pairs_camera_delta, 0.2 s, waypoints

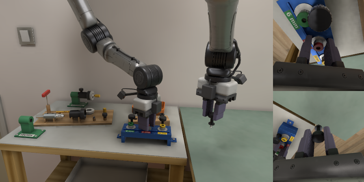R 228 66 578, 0 95 31, 60 25 -76, 24. L 36 117 684, 0 95 31, 61 -24 76, 29. Base. Camera 385, 0 -95 -31

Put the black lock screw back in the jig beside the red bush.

R: position x=+0 y=+0 z=+0 grip=-10 | L: position x=+0 y=+0 z=+0 grip=+2 | base forward=+0 left=+0 turn_left=+0.0
